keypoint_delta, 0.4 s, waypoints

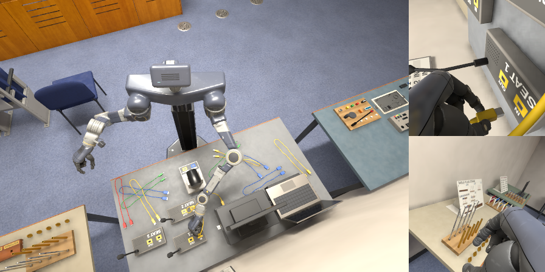R -609 1048 301, -1 88 -47, -69 -34 -63, 16, tips 15 25 125, 15 69 126, 7 44 74, -10 40 66, -21 39 59. L -33 1368 -6, 38 58 -72, 89 -2 45, 2, tips 19 -35 124, 19 -60 125, 7 -45 63, -10 -43 56, -22 -42 51. Base. Camera 1477, 0 90 43, 100 0 0

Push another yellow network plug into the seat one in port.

R500500500497498498503502504t500500500i500500500m500500499r500500500l500500500 L489432493547512561564512553t503477491i501523490m500500500r500501500l500500500 B500500500
